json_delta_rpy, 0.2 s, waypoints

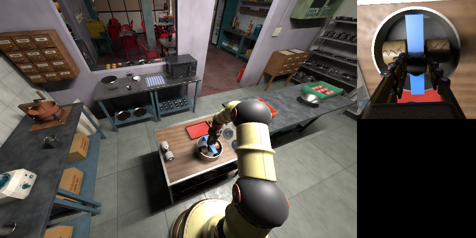R 601 -100 170, 0 0 -100, -31 95 0, 40. Base. Camera 60 188 1026, 69 -2 -72, -3 -100 0

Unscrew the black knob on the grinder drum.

{"arm": {"position": {"x": 0.3, "y": 0.0, "z": 0.5}, "rotation": {"roll": 0.0, "pitch": 0.0, "yaw": 0.1}, "grip": 0.01}}
